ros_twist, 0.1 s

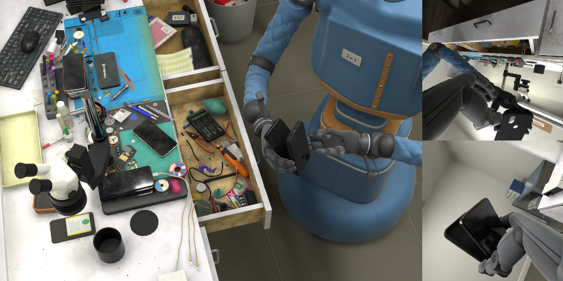R 556 -30 255, -3 96 27, 100 3 0, 72, tips 17 3 123, 28 92 124, 6 92 125, -14 43 56. L 483 -11 189, 77 -41 49, 20 88 42, 34, tips 17 -21 123, 26 -71 124, 6 -72 124, -13 -40 66. Camera 1419 277 1709, -45 -30 -84, -52 85 -3

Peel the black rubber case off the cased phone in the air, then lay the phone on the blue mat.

right_twist: {linear: {x: 0.000, y: 0.000, z: 0.000}, angular: {x: 0.00, y: 0.00, z: 0.00}}
right_gripper: {position: 0.057}
right_thumb: {thumb_x: 0.000, thumb_y: 0.000, thumb_z: 0.000}
right_index: {index_x: 0.000, index_y: 0.000, index_z: 0.000}
right_middle: {middle_x: 0.000, middle_y: 0.000, middle_z: 0.000}
right_ring: {ring_x: 0.000, ring_y: 0.000, ring_z: 0.000}
left_twist: {linear: {x: -0.077, y: -0.018, z: 0.064}, angular: {x: -0.12, y: 0.61, z: 0.26}}
left_gripper: {position: 0.033}
left_thumb: {thumb_x: 0.000, thumb_y: 0.000, thumb_z: 0.000}
left_index: {index_x: 0.000, index_y: 0.000, index_z: 0.000}
left_middle: {middle_x: 0.000, middle_y: 0.000, middle_z: 0.000}
left_ring: {ring_x: 0.000, ring_y: 0.000, ring_z: 0.000}
